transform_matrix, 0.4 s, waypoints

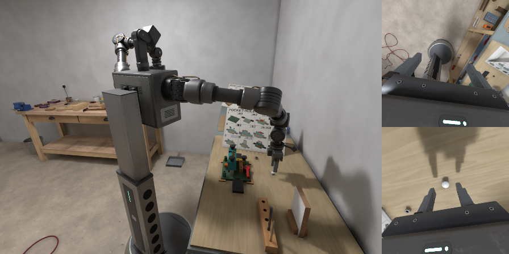R 389 -623 62, 0 0 -100, -88 -48 0, 50. L 359 260 488, 1 0 -100, 57 -82 0, 110. Base. Camera -574 -878 691, 69 62 -37, 65 -76 -5
right matrix: 0.477 -0.879 0.001 0.389 -0.879 -0.477 0.000 -0.623 0.000 0.000 -1.000 0.062; gripper: 0.050
left matrix: 0.823 0.569 0.005 0.359 0.569 -0.823 -0.001 0.260 0.004 0.003 -1.000 0.488; gripper: 0.110
base: 0.000 0.000 0.000

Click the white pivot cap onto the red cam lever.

right matrix: 0.479 -0.878 0.002 0.388 -0.878 -0.479 -0.001 -0.624 0.002 -0.001 -1.000 0.050
